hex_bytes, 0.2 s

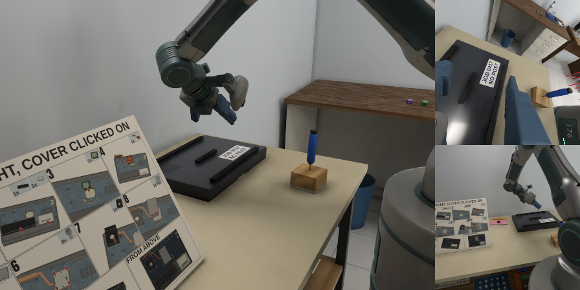R 30 302 1006, 49 65 58, 84 -17 -52, 90. Base. Camera 471, 0 35 94, 100 1 0

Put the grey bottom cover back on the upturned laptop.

done
